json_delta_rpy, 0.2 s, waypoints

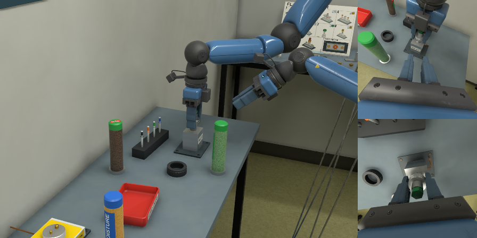R 580 -11 95, 0 0 -100, -39 -92 0, 37. L 448 12 172, 76 -10 -64, -13 -99 0, 22. Camera 690 1225 651, -5 -91 -40, -100 4 3

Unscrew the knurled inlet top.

{"right": {"position": {"x": 0.2, "y": -0.6, "z": -1.3}, "rotation": {"roll": 0.0, "pitch": 0.0, "yaw": 24.5}, "grip": 0.29}, "left": {"position": {"x": 0.5, "y": 0.2, "z": 0.4}, "rotation": {"roll": -0.3, "pitch": 0.4, "yaw": 0.2}}}
